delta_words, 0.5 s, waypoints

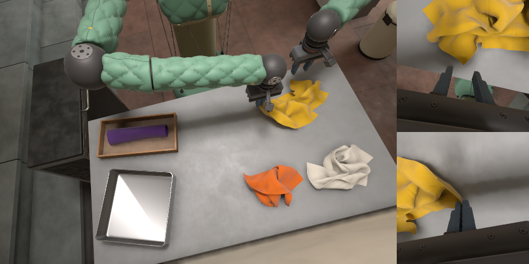R 156 752 392, 0 100 0, -97 0 -22, 2. L 319 737 522, 1 100 0, -97 1 -25, 39. Base. Camera 830, -9 93 35, 99 10 0

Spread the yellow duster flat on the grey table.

R right 0 tipaway 0 close 1 L left 1 down 9 near 1 ccw 21 close 3 B500500500
